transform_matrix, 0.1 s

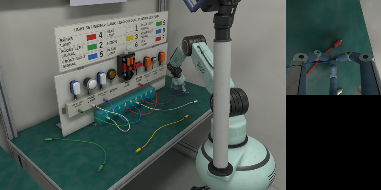R 459 -504 36, -2 -51 -86, -88 -41 26, 25, tips 0 -21 133, 18 10 133, -18 10 133. Base. Camera -292 937 774, 54 -71 -44, -79 -62 2
matrix: 0.484 -0.875 -0.018 0.459 -0.757 -0.408 -0.510 -0.504 0.439 0.260 -0.860 0.036; gripper: 0.025; thumb: 0.000 -0.021 0.133; index: 0.018 0.010 0.133; middle: -0.018 0.010 0.133
base: 0.000 0.000 0.000

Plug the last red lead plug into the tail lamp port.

matrix: 0.484 -0.875 -0.015 0.461 -0.756 -0.409 -0.511 -0.507 0.441 0.259 -0.860 0.035; gripper: 0.026; index: 0.017 0.011 0.133; middle: -0.018 0.011 0.133
